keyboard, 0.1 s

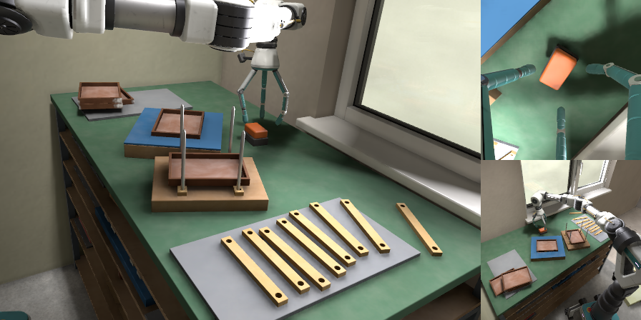R 99 417 1142, 4 99 -13, 90 2 44, 92, tips 0 -53 199, 46 26 200, -45 26 199. Base. Camera 1290, 4 44 90, 100 -8 0

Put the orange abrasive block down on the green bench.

> a1 r1 w1 i2
